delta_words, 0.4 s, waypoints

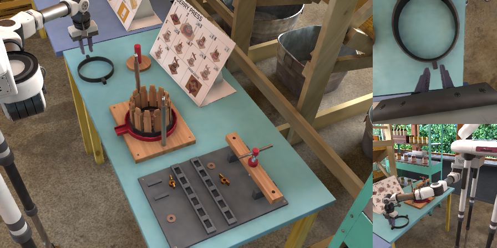R -399 1091 1457, 0 100 -1, -86 0 -51, 25. Base. Camera 1135, 2 73 69, 100 -3 0

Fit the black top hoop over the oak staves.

R right 1 down 40 tipaway 0 B500500500
